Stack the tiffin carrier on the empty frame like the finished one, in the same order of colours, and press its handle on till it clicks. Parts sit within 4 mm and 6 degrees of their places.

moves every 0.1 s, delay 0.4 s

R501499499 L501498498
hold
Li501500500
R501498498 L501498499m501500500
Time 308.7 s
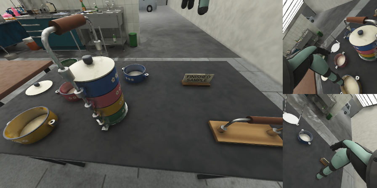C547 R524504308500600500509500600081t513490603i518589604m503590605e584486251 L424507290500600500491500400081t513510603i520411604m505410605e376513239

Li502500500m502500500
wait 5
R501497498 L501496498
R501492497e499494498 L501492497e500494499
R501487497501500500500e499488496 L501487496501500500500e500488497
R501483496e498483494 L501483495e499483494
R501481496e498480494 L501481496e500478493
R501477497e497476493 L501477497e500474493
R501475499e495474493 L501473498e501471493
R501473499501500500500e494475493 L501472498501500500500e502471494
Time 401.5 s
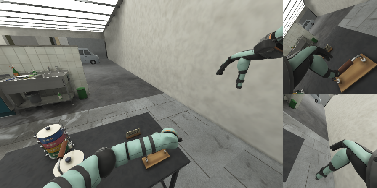C526 R580525334500598521502479598081t513490603i518589604m503590605e622532262 L524636351498600503542504409043t513488604i520433605m505433605e464595301

L500520499
L499515498
L499507498
hold
hold
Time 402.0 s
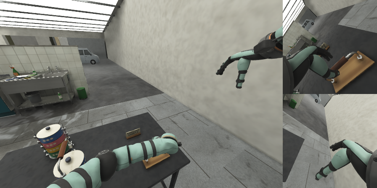C526 R580525334500598521502479598081t513490603i518589604m503590605e622532262 L525647351499600503542504409043t513488604i520433605m505433605e466597299

Lt500497500i500503500m500503500
L499499499t500495500i500505500m500505500
Li500505500
Lt500496500i500505500m500505500
Lt500496500i500505500m500505500
Lt500496500i500506500m500505500
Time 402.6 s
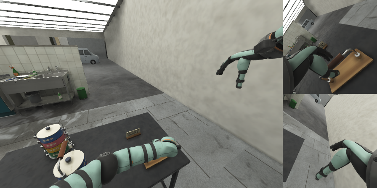C526 R580525334500598521502479598081t513490603i518589604m503590605e622532262 L526651350499600503542504409041t513488604i520434605m505434605e467598299

Lt500496500i500506500m500505500
Lt500496500i500506500m500505500
Lt499496500i500506500m500505500
Lt499496500i500506500m500505500
Lt500501500i500501500m500505500
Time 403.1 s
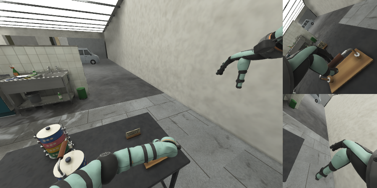C526 R580525334500598521502479598081t513490603i518589604m503590605e622532262 L526651350499600503542504409027t513481604i520442606m505442605e467598298

Lt500499500i500502499m500501500
Lt501490497i499505498m500503498
Lt502481494i498509497m499506497
Lt502477492i498511496m499508496
Lm499509496
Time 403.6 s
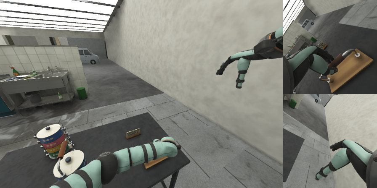C526 R580525334500598521502479598081t513490603i518589604m503590605e622532262 L526651351499600503542504409018t513479605i520449606m506449606e467598299

L498497499t502479493i498512496
L498492499
L499487499e499494504
L499483499
L499481499
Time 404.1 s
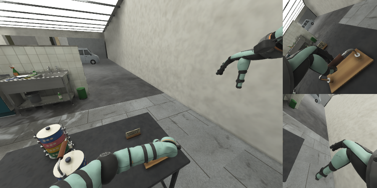C526 R580525334500598521502479598081t513490603i518589604m503590605e622532262 L526651350499600503542504409015t513476604i520449605m505449605e467598298

L499479499
L499479499
L498485499
hold
L499497499
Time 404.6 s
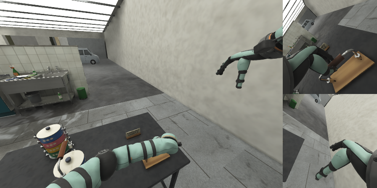C526 R580525334500598521502479598081t513490603i518589604m503590605e622532262 L526644350499600503542504409014t513476604i520449606m505449605e466597300

hold
hold
hold
L492491503
L485484509
L479476516
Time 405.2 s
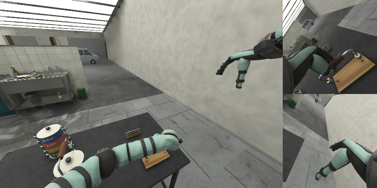C526 R580525334500598521502479598081t513490603i518589604m503590605e622532262 L526639351499600503542504409014t513476604i520449606m505449605e465596301

L473470521e481485513
L469466524
L468464524
L468465524499499499500
L468465524
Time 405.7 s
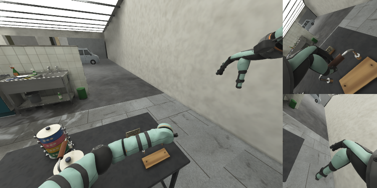C526 R580525334500598521502479598081t513490603i518589604m503590605e622532262 L519632356499600503542503409014t513476604i520449606m505449605e461594303

L467465524
L466465523
L465466523
L465467523
L463468522e483478505
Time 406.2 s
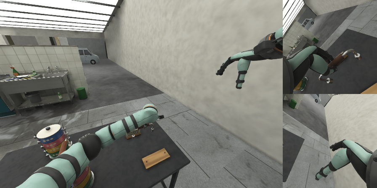C526 R580525334500598521502479598081t513490603i518589604m503590605e622533262 L502613370500600502542502409014t513476604i520449606m505449605e449585309

L462468521e482477504
L461470520
L459472518
L457473516501499500500
L455476514
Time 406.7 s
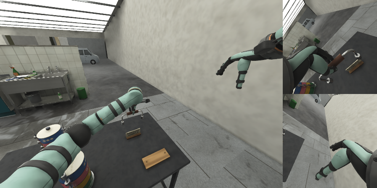C526 R580525334500598521502479598081t513490603i518589604m503590605e622533261 L483596384500600502542502409014t513476604i520449606m505449605e439575313

L453478511
L451481509
L449485505500500499500t501479493
L448489501
L447493497
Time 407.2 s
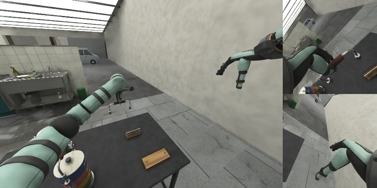C526 R580525333500598521502479598081t513490603i518589604m503590605e622533261 L462583393500600502543502410014t513476604i520449606m505449605e430565313

L447496494
L448499491
L449501489500499500500
L449503486e470502483
L450505485e470502480
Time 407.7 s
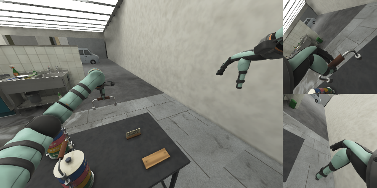C526 R580525333500598521502479598081t513490603i518589604m503590605e623533261 L432576395501600502543502410014t512476604i520450606m505449605e416562310

L451506484
L452506482
L452507481
L452507481
L452508480
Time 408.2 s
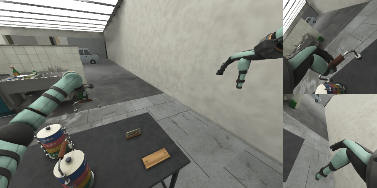C526 R580525333500598521502479598081t513490603i518589604m503590605e623532261 L403579389501600502543502410014t511476604i520450606m505449605e399563301

L453509480
L453509479
L454509479
L456509479
L459508480
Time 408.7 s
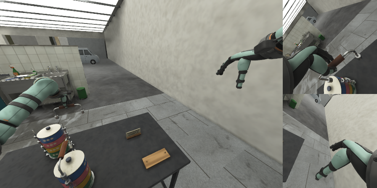C526 R580525334500598521502479598081t513490603i518589604m503590605e623532262 L379583380501600502544502410014t511476604i520450606m505449605e386565288

L466507484
L475506488
L485504492
L494501495
L499499497
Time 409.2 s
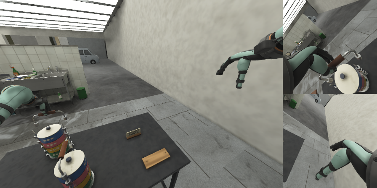C526 R580525334500598521502479598081t513490603i518589604m503590605e623533262 L352590369501600502543502410014t511476604i520450606m505449605e378565278

L501499498t503479493m500510495
hold
hold
hold
hold
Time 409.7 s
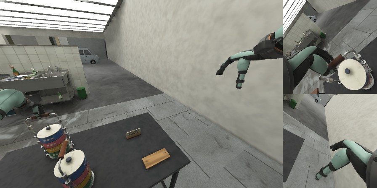C526 R580525334500598521502479598081t513490603i518589604m503590605e623532262 L346592367501600502544502410014t511476604i520450606m505449605e377566276

hold
L503497499
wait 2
L502500497500498499500
L502502497500496499500
L502504498500497499500
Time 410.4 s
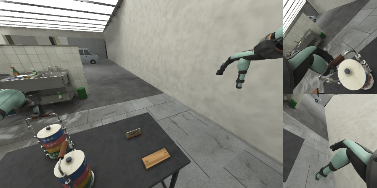C526 R580525334500598521502479598081t513490603i518589604m503590605e623533262 L346592367501600502544502410014t512476604i520450606m505449605e377566276

L502507498
L501508498500499500500
L501507499
L501504499
L501502498
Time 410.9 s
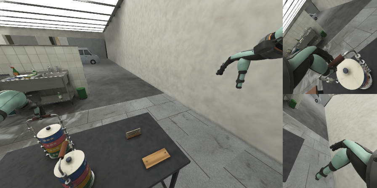C526 R580525334500598521502479598081t513490603i518589604m503590605e623532262 L347594366503600502547501412014t512476604i520450606m505449605e377567276

hold
hold
Lt504479493
hold
Lt503484495i499509497m500507497
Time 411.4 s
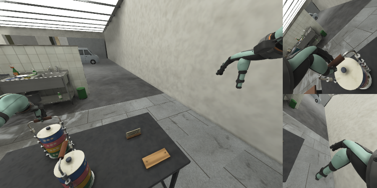C526 R580525334500598521502479598081t513490603i518589604m503590605e623533262 L347598366502600502548501412014t512476604i520450606m505449605e377568275

Lt501494499i500503499m500503499
Lt499500500i500499500m500499500
Lt499501500i499499500
Lt500502500i499499500m500499500
Lt500503500i500498500m500498500
Lt500505500i500493500m500494500
Lt500506500i500489499m500490500
Lt501503500i500492499m500493500
Li500497500
L501499499t501501500i500499500m500499500
L501504499t500507500i500494500m500494500
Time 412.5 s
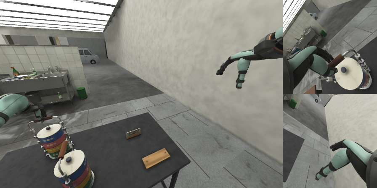C526 R580525334500598521502479598081t513490603i518589604m503590605e623532262 L347598366502600502548501412021t512480604i520446606m506445605e377568275

L501510499501500500500t500508500i500492500m500492500
L501513498503501501500t500507500
L501512498504501503500
L500510498505501504500
L500510498506501504500
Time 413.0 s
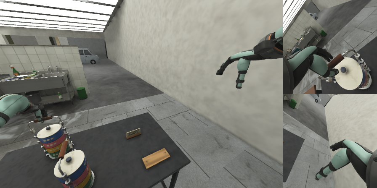C526 R580525334500598521502479598081t513490603i518589604m503590605e623533262 L347599366502600502548501412037t513485604i520436605m506436605e377569275

L501509498506501505500
L501509498506502505500
L501508499506502504500
L501506499505501503500
L501503499
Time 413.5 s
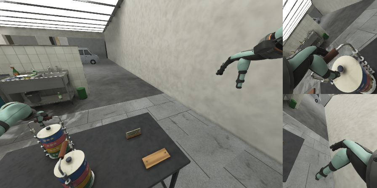C526 R580525334500598521502479598081t513490603i518589604m503590605e623533262 L347607366497599510546510412050t513492604i520430605m506430605e375573270

hold
hold
L501498498
hold
hold
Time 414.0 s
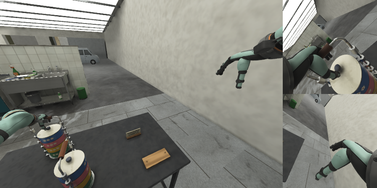C526 R580525334500598521502479598081t513490603i518589604m503590605e623533262 L346611367491598519543521412050t513492604i520430605m506430605e373576265

L501500499
L501503499
L501504499
L500504499
L500506499
L500508499
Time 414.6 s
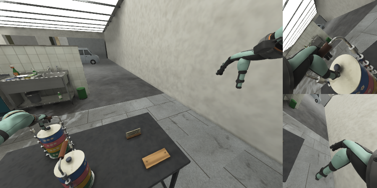C526 R580525334500598521502479598081t513490603i518589604m503590605e623533262 L347612367491598519543521412050t513492604i520430605m506430605e373576265

L500510499
L499511499
L499514499
L499516499
L498500500
